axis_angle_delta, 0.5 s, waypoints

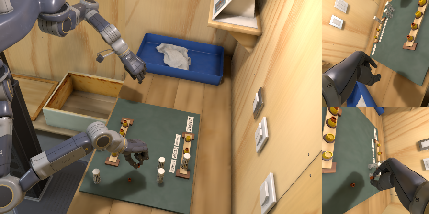R 522 -154 108, 31 -22 -93, 59 81 1, 1, tips 15 35 124, 16 58 125, 6 44 70, -10 41 62, -22 39 57. L 415 249 164, 18 27 -95, -84 54 0, 11, tips 15 -29 124, 15 -65 125, 7 -43 74, -9 -40 66, -22 -39 60. Base. Camera 624 -722 996, -6 70 -71, 98 18 10

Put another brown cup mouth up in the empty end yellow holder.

right position: -9.5 6.0 -2.3; rotation: 0.01 0.04 1.00 11.3; gripper: 0.0; thumb: 0.1 0.4 -0.1; index: 0.0 -0.4 -0.1; middle: 0.0 0.0 -0.1; ring: 0.0 0.0 -0.1; little: 0.0 0.1 -0.1
left position: 0.0 0.0 0.0; rotation: 0.77 0.09 -0.63 0.3; thumb: 0.0 0.0 0.0; index: -0.1 0.1 0.0; middle: 0.0 0.0 0.0; little: 0.0 -0.1 -0.1
base: 0.0 0.0 0.0
